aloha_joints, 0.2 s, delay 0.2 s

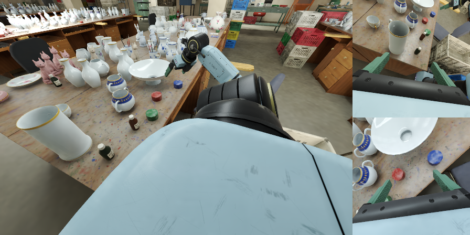R joints -34 54 64 109 -116 82 18, 302 -658 958, 58 -22 -79, -51 -85 -14, 110. L joints 74 32 -48 96 -78 81 -19, 475 47 1095, 3 -76 -65, -98 -14 11, 110. Torso joints 233. Camera 52 -74 1265, 27 -63 -73, -92 -39 0
[1.292, 0.561, -0.837, 1.667, -1.358, 1.406, -0.329, 1.00, -0.596, 0.940, 1.119, 1.906, -2.031, 1.431, 0.305, 1.00, 0.233]

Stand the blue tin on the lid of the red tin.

[1.292, 0.561, -0.837, 1.667, -1.358, 1.407, -0.329, 1.00, -0.563, 1.026, 0.936, 1.617, -2.190, 1.240, 0.281, 1.00, 0.233]
